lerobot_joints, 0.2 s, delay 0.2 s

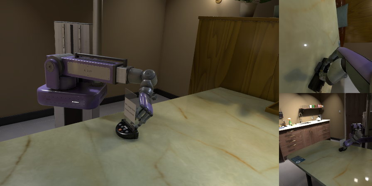R joints -72 91 36 -49 -83 26, 354 453 35, 32 -56 -77, 83 56 -7, 7, tips 15 28 122, 15 67 123, 6 33 75, -8 30 69, -17 31 61. Torso joints 452. Camera 1174 510 443, -95 -6 -31, -8 99 7
{"j1.pos": -72.4, "j2.pos": 90.5, "j3.pos": 35.9, "j4.pos": -48.8, "j5.pos": -83.3, "j6.pos": 26.1, "grip.pos": 8, "thumb_x.pos": 15.4, "thumb_y.pos": 27.6, "thumb_z.pos": 121.9, "index_x.pos": 15.2, "index_y.pos": 66.7, "index_z.pos": 122.8, "middle_x.pos": 6.4, "middle_y.pos": 32.7, "middle_z.pos": 75.5, "ring_x.pos": -8.4, "ring_y.pos": 29.7, "ring_z.pos": 68.7, "little_x.pos": -17.2, "little_y.pos": 30.8, "little_z.pos": 61.1, "t1.pos": 452.3}

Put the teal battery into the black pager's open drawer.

{"j1.pos": -72.1, "j2.pos": 90.0, "j3.pos": 34.0, "j4.pos": -48.8, "j5.pos": -82.7, "j6.pos": 26.3, "grip.pos": 0, "thumb_x.pos": 15.7, "thumb_y.pos": 33.4, "thumb_z.pos": 120.7, "index_x.pos": 15.5, "index_y.pos": 62.7, "index_z.pos": 121.8, "middle_x.pos": 6.3, "middle_y.pos": 32.7, "middle_z.pos": 75.7, "ring_x.pos": -8.9, "ring_y.pos": 29.6, "ring_z.pos": 67.7, "little_x.pos": -16.2, "little_y.pos": 30.6, "little_z.pos": 61.5, "t1.pos": 452.3}
